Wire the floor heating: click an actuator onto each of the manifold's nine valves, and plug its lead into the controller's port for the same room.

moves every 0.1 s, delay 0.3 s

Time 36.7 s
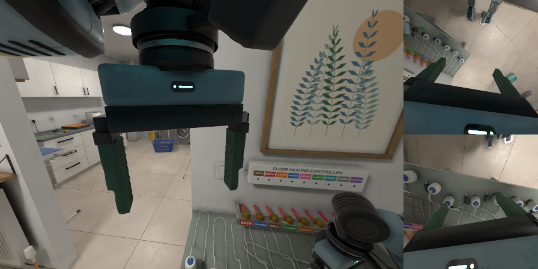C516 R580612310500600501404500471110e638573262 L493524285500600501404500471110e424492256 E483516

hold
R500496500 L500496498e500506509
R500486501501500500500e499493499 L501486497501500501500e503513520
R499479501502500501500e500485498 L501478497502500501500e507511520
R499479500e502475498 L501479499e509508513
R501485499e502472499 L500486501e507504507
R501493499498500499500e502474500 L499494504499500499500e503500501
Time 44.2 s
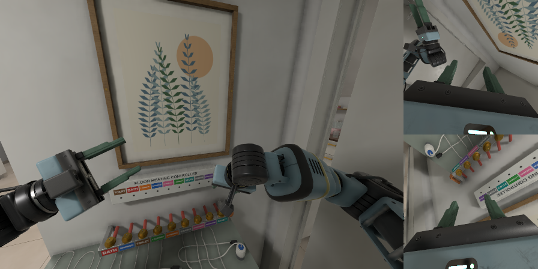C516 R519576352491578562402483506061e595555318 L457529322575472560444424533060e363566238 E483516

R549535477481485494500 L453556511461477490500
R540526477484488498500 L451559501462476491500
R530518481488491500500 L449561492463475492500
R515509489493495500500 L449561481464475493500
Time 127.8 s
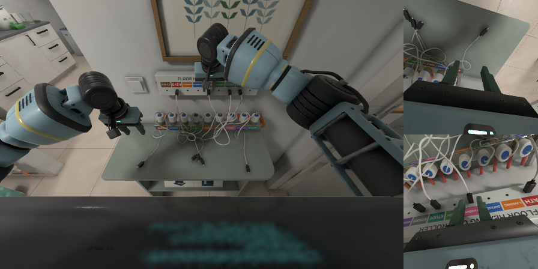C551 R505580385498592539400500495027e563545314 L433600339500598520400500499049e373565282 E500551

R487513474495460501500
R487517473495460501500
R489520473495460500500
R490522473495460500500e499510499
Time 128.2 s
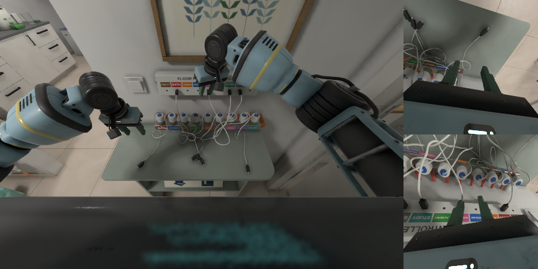C551 R500581376480594529413496451032e569548314 L433600339500598520400500499049e373565282 E500551

R492524472495460499500
R495525472496460498500
R497526472496460497500
R498526473497460497500
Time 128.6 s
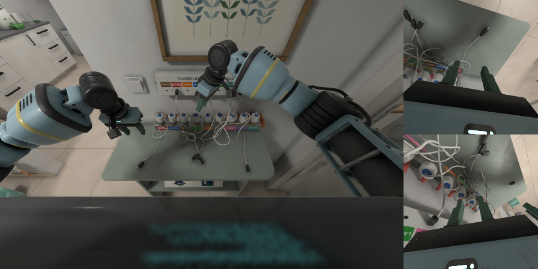C551 R496590364469595506456491410032e571554313 L433600339500598520400500499049e373565282 E500551

R499526473497460497500
R500526474498460496500
R500526475499459495500
R500526477499460495500e484503500
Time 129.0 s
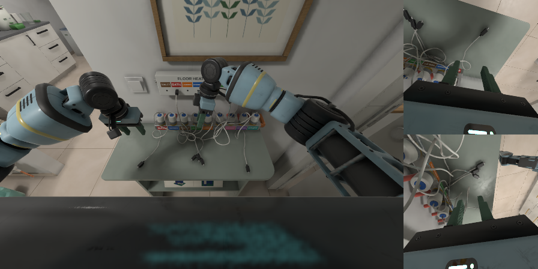C551 R494600353475596486508487401032e567559313 L433600339500598520400500499049e373565282 E500551

R500526479500460496500
R500524482501460496500
R500524485501461496500
R500525489502461496500
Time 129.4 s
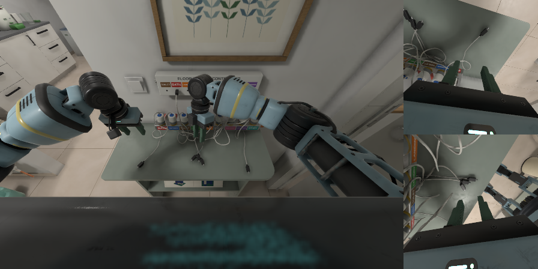C551 R494612342495596473563482424032e560562312 L433600339500598520400500499049e373565282 E500551

R500525493503461496500
R499525496503463497500
R499522498502471498500e493502498
R500519499502481499500
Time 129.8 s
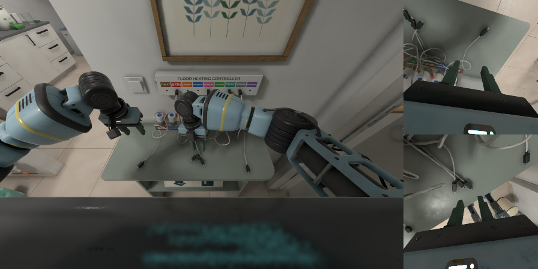C551 R495625335519596481595477479032e554565311 L433600339500598520400500499049e373565282 E500551

R500512500501490500500
R500507499
R500502500
hold
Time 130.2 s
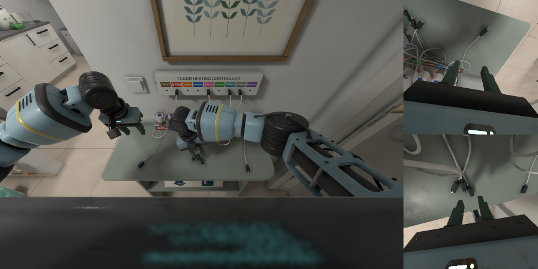C551 R494634334527596493595474516032e550566310 L433600339500598520400500499049e373565282 E500551

hold
R500512500501501500489
R499523501501502500500
R499525502
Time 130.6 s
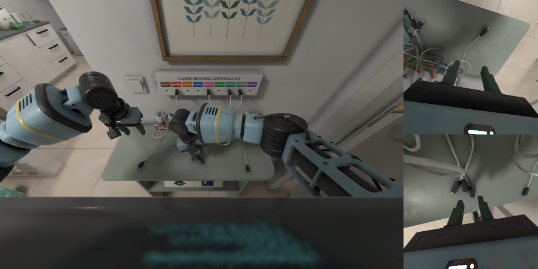C551 R494635334527596493595475517032e550567310 L433600339500598520400500499049e373565282 E500551

R499520504500501500500
R498513510
R498505516500501502500
R499501513500501507500
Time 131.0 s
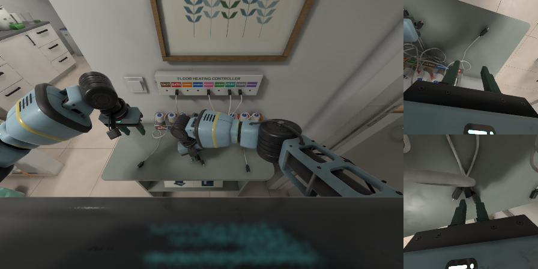C551 R494642334527596493595474515021e548571308 L433600339500598519400500499049e373565282 E500551

R499501506499501512500
R500502503498501514500
R500501502498502514500
R500501502499501510500
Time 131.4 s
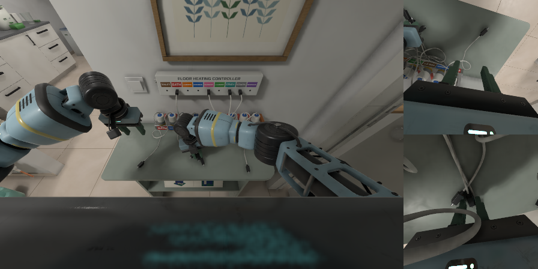C551 R494646339520598492597481514021e547573307 L433600339500598520400500499049e374565282 E500551

R500501501500500505500
R499500500500500502500
hold
hold
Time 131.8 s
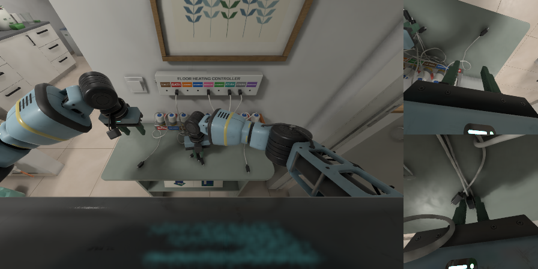C551 R493647340503599490599498513021e556575308 L433600339500598520400500499049e373565282 E500551

R500500500500500500478
hold
hold
hold
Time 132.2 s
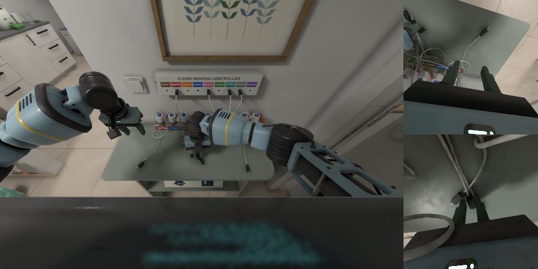C551 R493647340502599490599500513021e557575308 L433600339500598520400500499049e373565282 E500551

R501498499
R501488496500501500500
R501476494500505500500e510487505
R502468495499516500500
